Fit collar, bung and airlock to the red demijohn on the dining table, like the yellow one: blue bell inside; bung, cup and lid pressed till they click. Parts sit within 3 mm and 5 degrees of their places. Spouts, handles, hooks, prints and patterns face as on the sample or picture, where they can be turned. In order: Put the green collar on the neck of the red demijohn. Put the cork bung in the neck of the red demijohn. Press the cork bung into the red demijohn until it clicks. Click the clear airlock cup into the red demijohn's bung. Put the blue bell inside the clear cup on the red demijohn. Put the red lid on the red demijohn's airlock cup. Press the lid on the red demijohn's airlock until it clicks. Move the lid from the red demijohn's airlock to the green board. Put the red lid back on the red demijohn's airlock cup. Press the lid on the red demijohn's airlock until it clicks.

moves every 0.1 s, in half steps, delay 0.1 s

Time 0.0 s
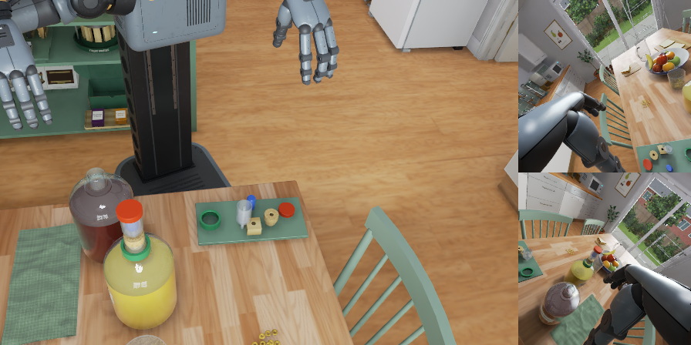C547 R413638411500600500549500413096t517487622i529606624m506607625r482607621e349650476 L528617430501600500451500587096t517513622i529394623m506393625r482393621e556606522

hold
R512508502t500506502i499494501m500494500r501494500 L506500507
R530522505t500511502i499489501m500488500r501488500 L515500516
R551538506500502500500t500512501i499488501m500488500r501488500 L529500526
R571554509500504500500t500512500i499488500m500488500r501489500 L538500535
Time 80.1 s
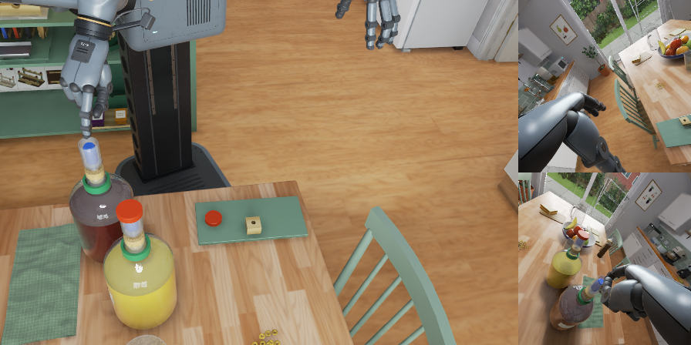C547 R437649420500600500473500404000t535577594i529610621m506540565r487537559e357616471 L562617462500600500451500587096t517513622i529394623m506393625r482393621e575612557

R513486488
hold
hold
hold
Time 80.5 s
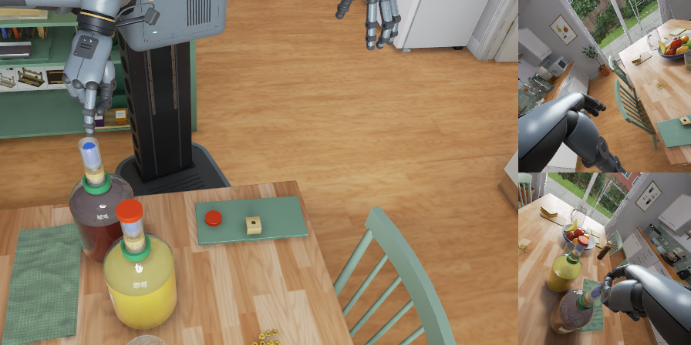C547 R440646418500600500473500404000t535577594i529610621m506540565r487537559e360618467 L562617461500600500451500587096t517513622i529394623m506393625r482393621e575612557

hold
hold
Rt500494508i500500501m500499504r500500501
Rt497473523i500499502m500500523r501497514
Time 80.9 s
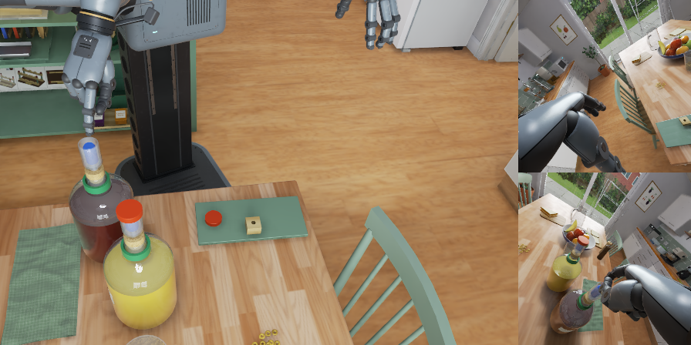C547 R440646418500600500473500404000t535577594i529610621m506540565r487537559e360618467 L562617462500600500451500587096t517513622i529394623m506393625r482393621e575612557

Rt490436531i500496503m500527552r500510545
Rt486425521m500560553r497547559
R500498500t486444506r495564545
Rt490466495m500536508r495558516
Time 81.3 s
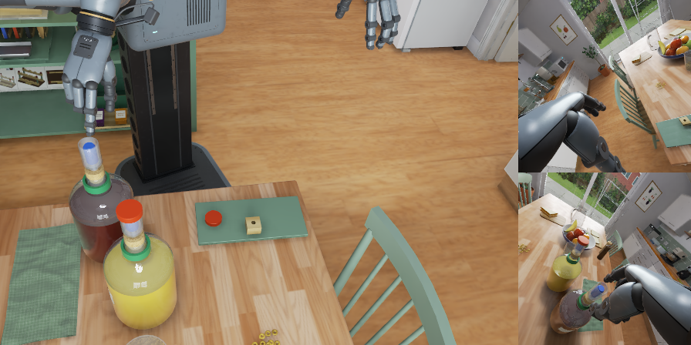C547 R440646418500600500473500404047t527522627i529607623m506564617r487547606e360618467 L562617462500600500451500587096t517513622i529394623m506393625r482393621e575612557

Rt494484496m500519499
Rr499513497
hold
R500498500t500506501i500498501m500497500r500500499
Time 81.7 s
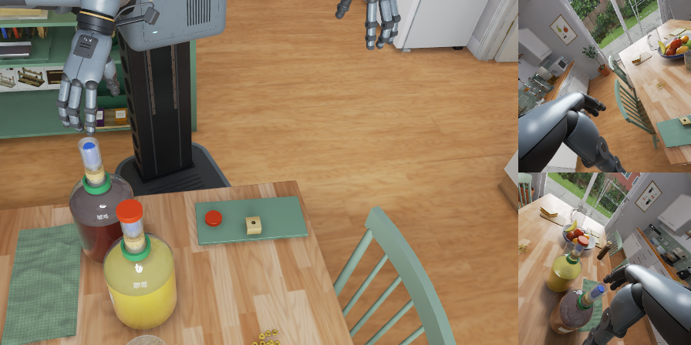C547 R440646418500600500473500404096t517489622i529606623m506605625r482605622e360618467 L562617462500600500451500587096t517513622i529394623m506393625r482393621e575612557

R502482501t500513501i499493501m500490500r501493500
R508464501t500517501i499489501m500488500r501488500
R530458500500498500500t500513500i499489500m500488500r501488500
R555462501500496500500t500512500i499492499m500488500r501488500e555514444
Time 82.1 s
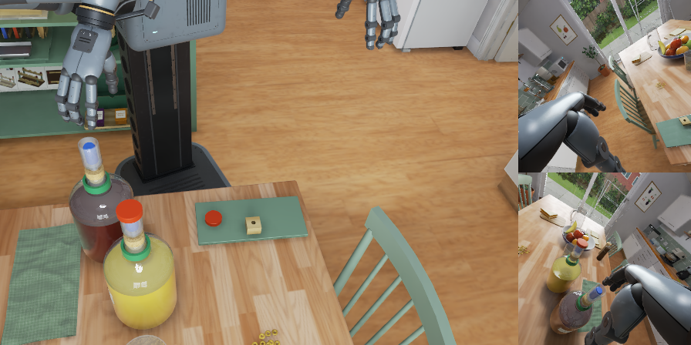C547 R440642419500600500473500404081t517500623i528598626m506598624r483599621e361618465 L561617462500600500451500587096t517513622i529394623m506393625r482393621e575612557

R578490501500492500500t500507500i499492499m500488500r501488500e562502446
R590522503500490500500i499490500m500495500r500495500e563492455
R590544505500490500500i500495500m500496500r500495500e559496462
R583558505498490499500i500501500m500499500r500497500e556510465
